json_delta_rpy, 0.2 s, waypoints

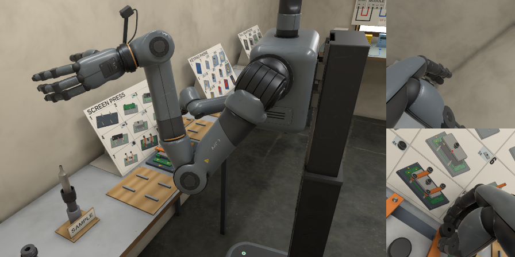R 521 -139 866, -1 -1 -100, 99 -16 0, 25, tips 18 25 123, 25 67 125, 6 67 125, -13 42 57. L 483 431 1347, 98 6 -17, 9 -98 16, 96, tips 17 13 122, 29 -106 123, 6 -107 125, -18 -107 121. Base. Camera -35 920 1545, 34 -81 -48, -93 -37 -3

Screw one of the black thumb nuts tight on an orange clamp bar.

{"right": {"position": {"x": -1.2, "y": 1.6, "z": 0.9}, "rotation": {"roll": 0.4, "pitch": 0.2, "yaw": 28.5}, "grip": 0.30, "thumb": {"thumb_x": 0.0, "thumb_y": -1.0, "thumb_z": 0.0}, "index": {"index_x": -0.2, "index_y": 2.1, "index_z": 0.0}, "middle": {"middle_x": 0.0, "middle_y": 0.5, "middle_z": 0.0}, "ring": {"ring_x": 0.2, "ring_y": -0.8, "ring_z": 0.4}}, "left": {"position": {"x": 0.5, "y": 0.3, "z": -0.2}, "rotation": {"roll": 0.0, "pitch": 0.0, "yaw": 0.1}}, "base": {"forward": 0.1, "left": 0.0, "turn_left": 0.0}}
